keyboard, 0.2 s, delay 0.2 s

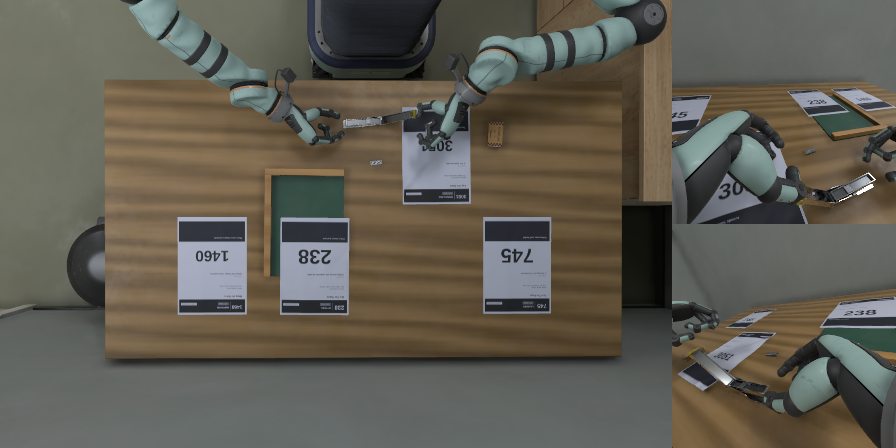R 26 1281 199, 85 49 19, 22 -1 -98, 13, tips 13 21 104, 13 58 105, 5 37 62. L 185 1230 189, -75 67 -4, -6 -1 100, 16, tips 14 -19 91, 14 -59 92, 5 -37 62. Base. Camera 1313, 2 100 -1, 100 -2 0

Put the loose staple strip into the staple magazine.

R> a1 f3 s7 q9 L> a16 f14 s20 i1 q1 l13
